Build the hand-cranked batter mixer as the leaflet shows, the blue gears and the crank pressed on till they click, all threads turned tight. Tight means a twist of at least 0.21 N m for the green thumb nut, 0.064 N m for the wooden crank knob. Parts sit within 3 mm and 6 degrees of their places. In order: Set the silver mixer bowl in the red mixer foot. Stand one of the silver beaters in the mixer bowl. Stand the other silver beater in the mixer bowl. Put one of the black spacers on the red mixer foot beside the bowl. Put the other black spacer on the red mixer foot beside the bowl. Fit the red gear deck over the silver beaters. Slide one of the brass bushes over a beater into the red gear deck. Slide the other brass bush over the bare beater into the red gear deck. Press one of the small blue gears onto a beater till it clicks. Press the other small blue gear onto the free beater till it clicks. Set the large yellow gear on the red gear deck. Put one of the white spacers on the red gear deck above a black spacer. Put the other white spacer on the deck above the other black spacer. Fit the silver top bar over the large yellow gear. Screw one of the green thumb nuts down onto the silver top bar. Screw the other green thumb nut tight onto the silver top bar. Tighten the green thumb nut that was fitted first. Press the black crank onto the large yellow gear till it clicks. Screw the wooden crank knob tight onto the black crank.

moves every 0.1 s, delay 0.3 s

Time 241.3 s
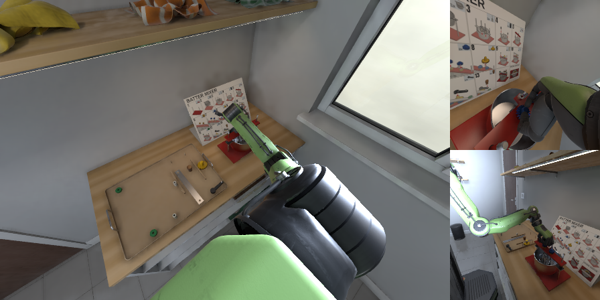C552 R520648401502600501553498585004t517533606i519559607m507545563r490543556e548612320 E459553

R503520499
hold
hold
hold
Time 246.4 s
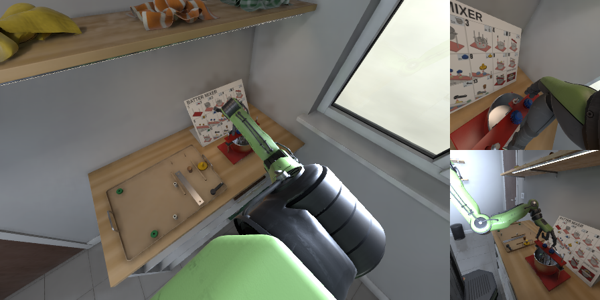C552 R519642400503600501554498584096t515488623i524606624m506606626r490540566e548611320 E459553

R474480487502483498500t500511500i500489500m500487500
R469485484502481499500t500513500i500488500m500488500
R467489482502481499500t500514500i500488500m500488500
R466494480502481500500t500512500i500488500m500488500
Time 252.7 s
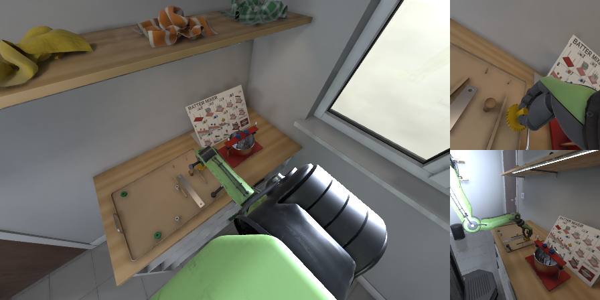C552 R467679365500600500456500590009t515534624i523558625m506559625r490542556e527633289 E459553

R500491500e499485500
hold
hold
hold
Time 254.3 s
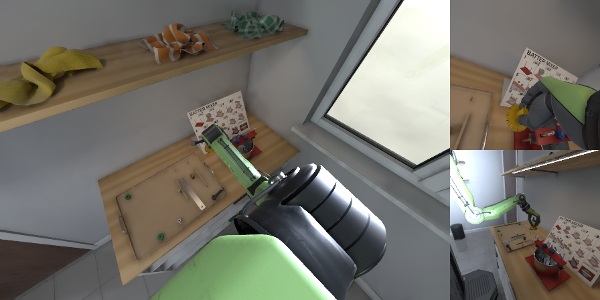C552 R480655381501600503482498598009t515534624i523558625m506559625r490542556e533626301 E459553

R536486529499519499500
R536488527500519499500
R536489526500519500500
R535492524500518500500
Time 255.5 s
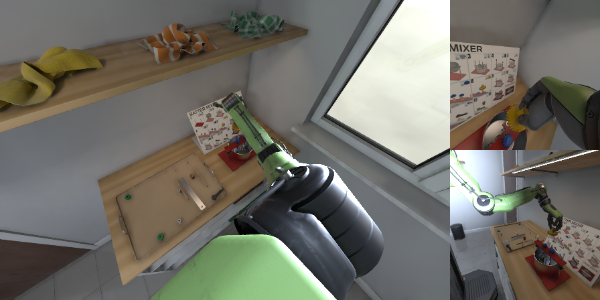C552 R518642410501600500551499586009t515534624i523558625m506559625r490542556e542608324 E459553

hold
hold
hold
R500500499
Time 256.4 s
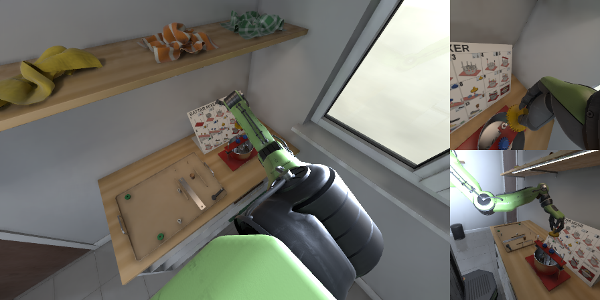C552 R521642411500600500557500582009t515534624i523558625m506559625r490542556e543606326 E459553

R500519500e500521501
R500509500e500513501
hold
hold
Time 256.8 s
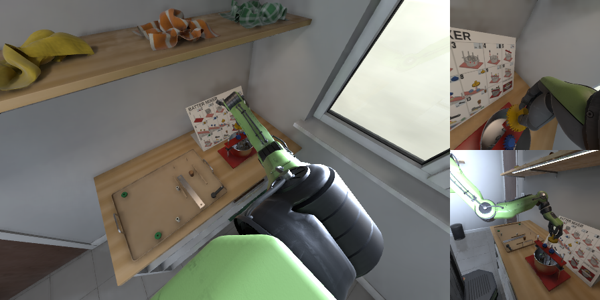C552 R521643411500600500557500582009t515534624i523558625m506559625r490542556e543606325 E459553

hold
hold
R500505499501498499500
R499510499501496499500
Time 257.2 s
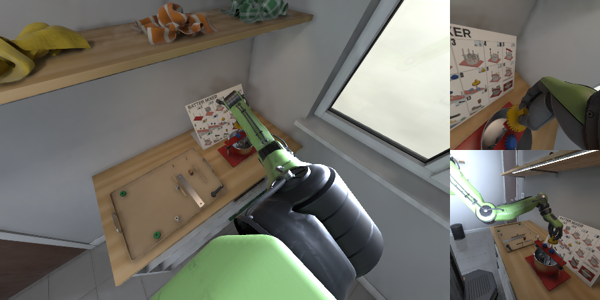C552 R521642411500600500557500582009t515534624i523558625m506559625r490542556e543606326 E459553

R499513499501495499500
R499513499501496499500
R499511499501497500500
R499509500500498500500
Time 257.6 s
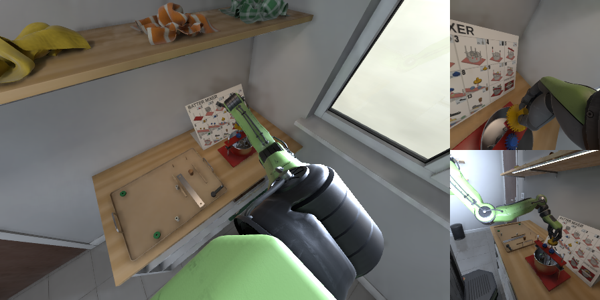C552 R521644411501600501554499584009t515534624i523558625m506559625r490542556e543607325 E459553

R499505500
hold
hold
hold
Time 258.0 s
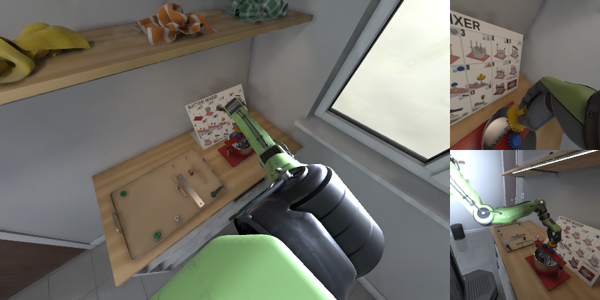C552 R521649411501600501551498586009t515534624i523558625m506559625r490542556e544609323 E459553

R500504500500499500500
R499508500500498500500
R499509499500498500500
R499507499500498500500
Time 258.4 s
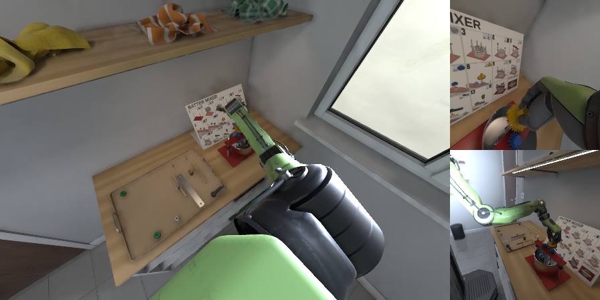C552 R521649410501600501551498586009t515534624i523558625m506559625r490542556e544609323 E459553

hold
hold
hold
Rt500509497i499495498m500495498
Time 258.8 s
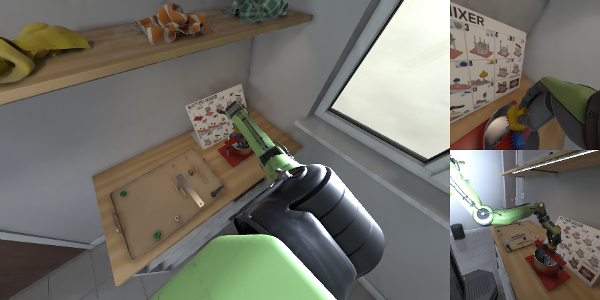C552 R520652410501600501548498588009t515534624i523558625m506559625r490542556e544610322 E459553

Rt500499500i500499500m500499500
Rt500498500i500501500m500501500
Rt500497500i500503500m500503500
Rt500497500i500504500m500504500
Rt500493500i500509500m500509500r500499502
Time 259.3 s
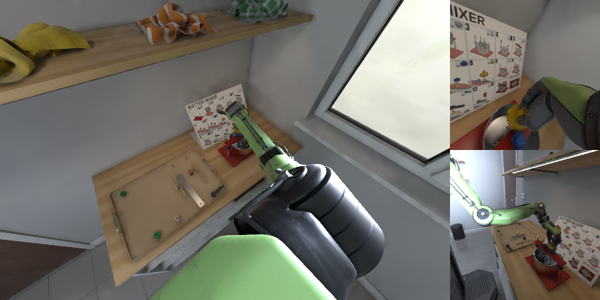C552 R520652410501600501548498588011t515533624i524559625m506559625r490542556e544610322 E459553

Rt500493500i500508500m500509500r500499505
Ri500506500m500506500r500498506
Rr500499506
R500496500r500499505
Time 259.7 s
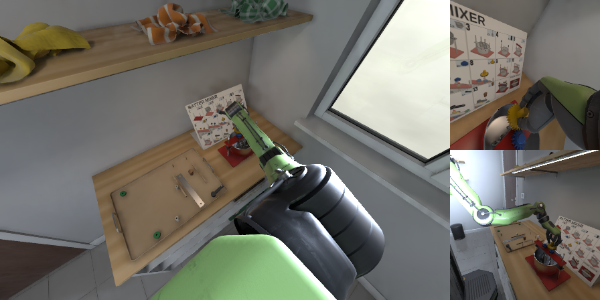C552 R520652410501600501548498588023t515528624i524566625m506566625r490542557e544610322 E459553

R499486499501500499500
R498479495502499498500r500500502
R496481487503493496500
R495489478504487494500
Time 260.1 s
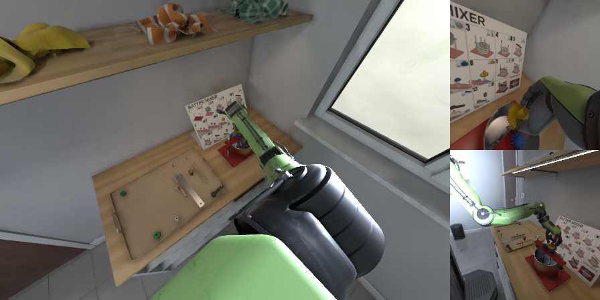C552 R520651410501600501548498588031t515524624i524570625m506570625r490540565e544610322 E459553

R493495471504483493500
R492500466504482493500
R492504464503482494500
R492506462502482494500
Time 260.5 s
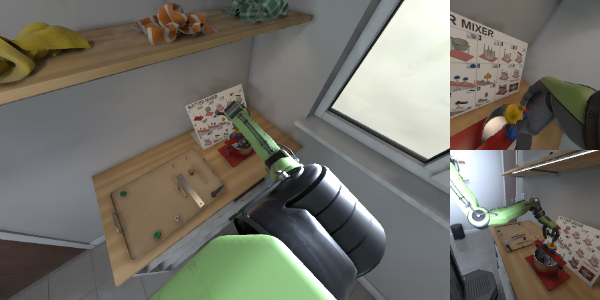C552 R519645404507600507537491593031t515524624i524570625m506570625r490540566e549611320 E459553

R492507459502482494500
R492509457501481495500
R493511455500481496500
R493512453500481497500
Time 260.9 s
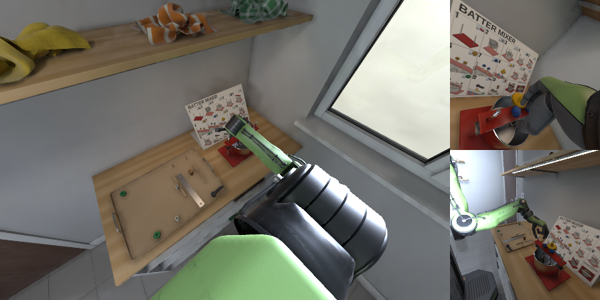C552 R517646390514598514511485598031t515524624i524570625m506570625r490540566e560614310 E459553

R493513450499481498500
R493515448497482498500
R494518446496483499500
R495520446495484500500
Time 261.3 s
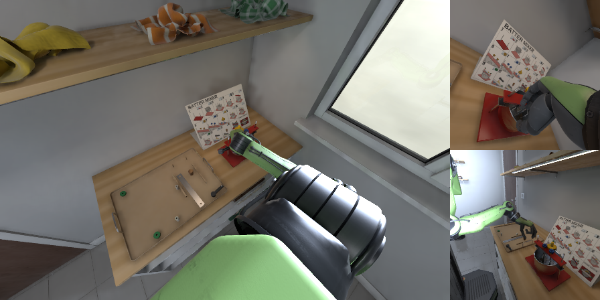C552 R514650372514597519483484597031t515524624i524570625m506570625r490540566e572615299 E459553

R496521446495485502500
R497523447494487503500
R499526449493490504500
R500528454493494504500
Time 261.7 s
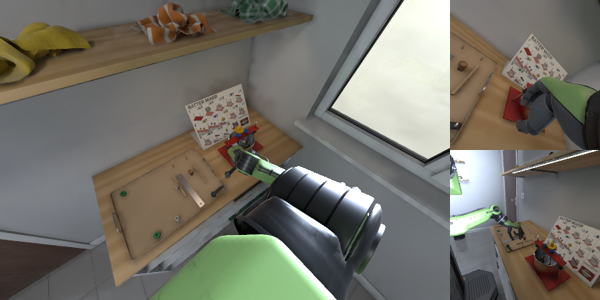C552 R512657350511598517460489591031t515524624i524570625m506570625r490540566e582613286 E459553

R501529461493497504500
R502529468494499504500
R503528476494501503500
R503525483495502502500
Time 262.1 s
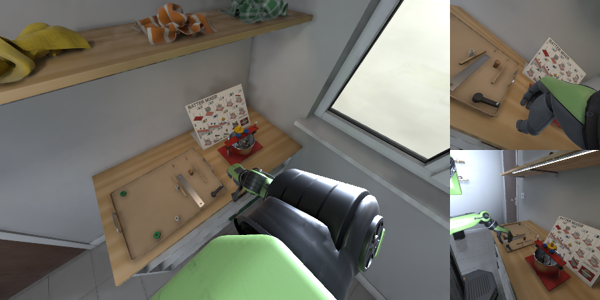C552 R512667331504599509449494586031t515524624i524570625m506570625r490540566e586612271 E459553

R501521489496503501500
R501515493497502501500
R500508497
hold
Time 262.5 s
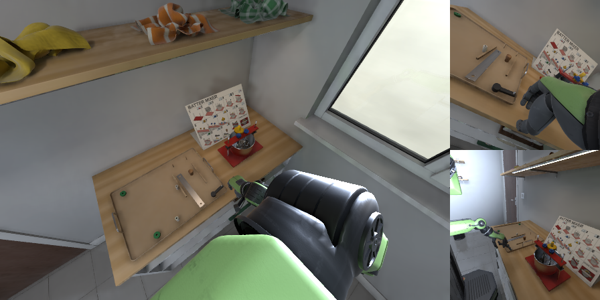C552 R513678322501600502451499587031t515524624i524570625m506570625r490540566e585614260 E459553

hold
hold
B500500501
B500500507
B500500518
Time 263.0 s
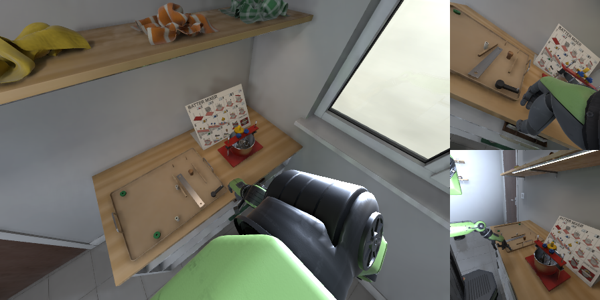C552 R513681321500600500452500588031t515524624i524570625m506570625r490540566e583615257 E459553

B500500532
R499500500 B500500543
B500500553
B500500562
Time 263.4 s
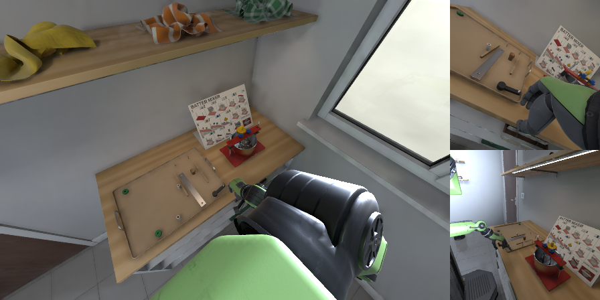C552 R513681321500600500452500588031t515524624i524570625m506570625r490540566e583615256 E459553

R499500500 B500500570
B500500576
R499500500 B500500580
B500500583
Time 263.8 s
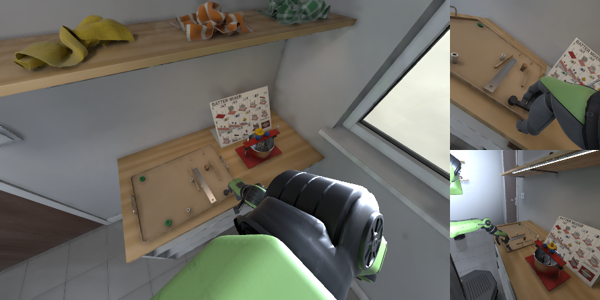C552 R513681321500600500452500588031t515524624i524570625m506570625r490540566e584615255 E459553

B500500584
B500500583
B500500580
B500500576
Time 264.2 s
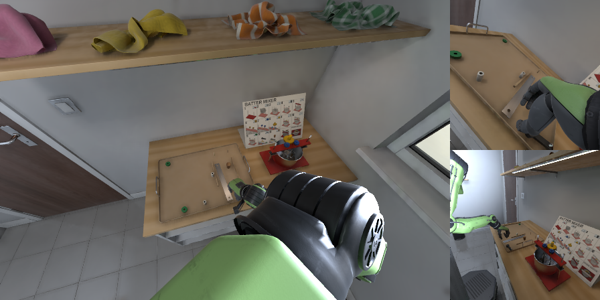C552 R512681320500600500452500588031t515524624i524570625m506570625r490540566e584616254 E459553

B500500570
B500500562
B500500553
B500500543
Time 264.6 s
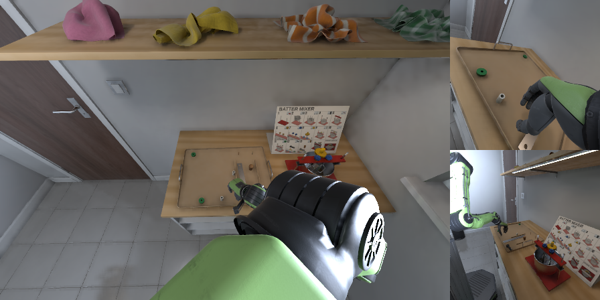C552 R512681320500600500452500588031t515524624i524570625m506570625r490540566e583616255 E459553

R501500500 B500500531
B500500519
hold
R501500500
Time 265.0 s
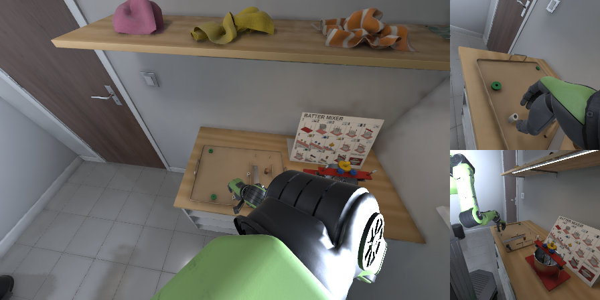C552 R512681320500600500452500588031t515524624i524570625m506570625r490540566e583616256 E459553

hold
hold
hold
R500501500
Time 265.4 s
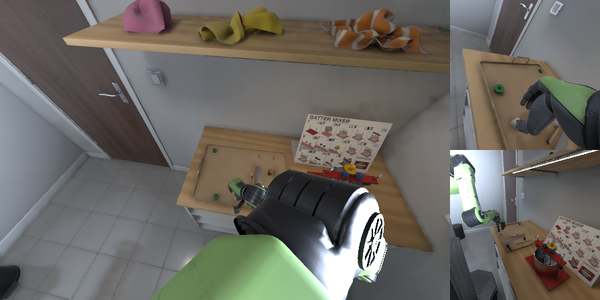C552 R513681321500600500452500588031t515524624i524570625m506570625r490540566e583615257 E459553

R504507499
R507515498
R506519499500499500500
R502519500
R499515500
